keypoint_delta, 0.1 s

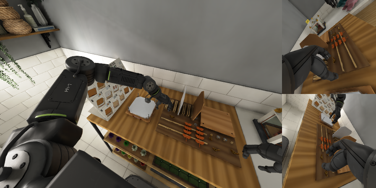R 413 415 83, 0 100 0, -52 0 85, 30, tips 13 18 105, 19 61 105, 5 60 106, -9 34 55, -18 33 50. L 135 462 361, 4 100 0, -99 4 16, 55, tips 12 -5 105, 19 -74 106, 5 -73 105, -8 -34 55, -18 -33 50. Base. Head 26 43. Camera 1401, 0 68 73, 100 0 0

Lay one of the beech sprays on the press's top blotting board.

R500500500502500496498500504t500500500i500500500r500500500l500500500 L567529458496499510501500489t500501500i500501500m500500500r500500500l500500500 B500500500
